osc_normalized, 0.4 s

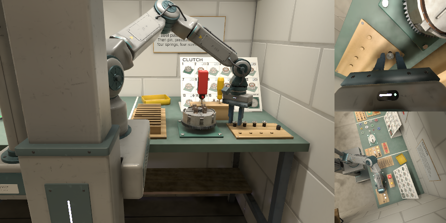R 349 -478 813, 0 0 -100, 69 72 -1, 29. Base. Camera -573 -177 1155, 95 -2 -31, -1 -100 1

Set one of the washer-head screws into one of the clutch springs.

[0.002, 0.004, -0.001, -0.001, -0.001, -0.014, 0.99, 0.000, 0.000, 0.000]
